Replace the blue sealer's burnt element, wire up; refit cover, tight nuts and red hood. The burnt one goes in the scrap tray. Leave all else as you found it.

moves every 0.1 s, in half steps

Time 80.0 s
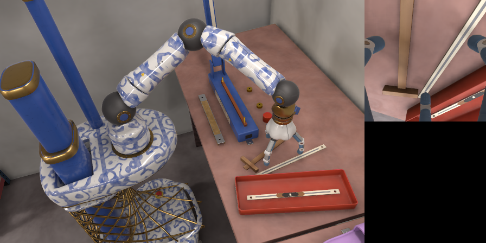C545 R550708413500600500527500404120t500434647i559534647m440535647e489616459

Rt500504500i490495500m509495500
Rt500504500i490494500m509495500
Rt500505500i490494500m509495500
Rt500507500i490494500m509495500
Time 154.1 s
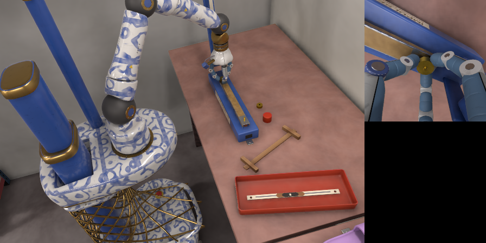C545 R513699508500600500486500599018t500483646i516507646m486509646e453592476

R500498500500536500500t500521488i472486481m525483481
R500498500500536500500i472487481
R500498500500528500500
R500498500500514500500i471487481
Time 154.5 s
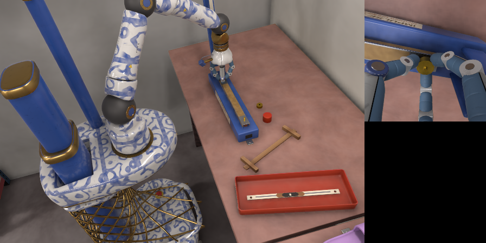C545 R513699508500600500511500599018t500483646i516507646m487509646e452593477

hold
hold
hold
Rm524482482
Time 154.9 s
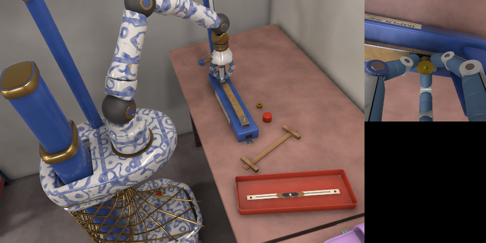C545 R513699508500600500513500599018t500483646i516508646m487509646e452593477

hold
hold
hold
Rt500511495i484493492m513491492
Rt500501500i500499500m501500500
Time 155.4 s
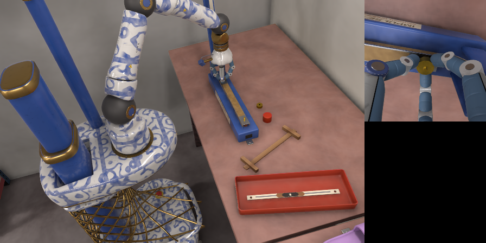C545 R513699508500600500512500599019t500482646i516508646m486509646e452593477

Rt500499500i501500500m499500500
R499498499t500499500i501501500m499500500
Rt500499499i501501499m499500499
Rt500498499i501501499m498501499
Rt500495500i504503500m495502500
Rm495502500
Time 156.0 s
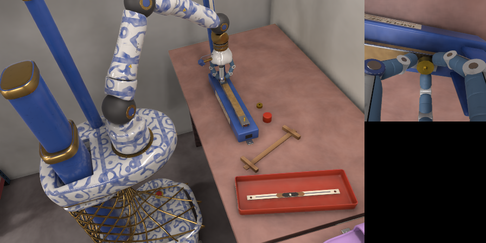C545 R513699508500600500512500599027t500478646i519510646m482511646e451593477

hold
hold
R500500500500480500500i500501500
R500500500500444500500
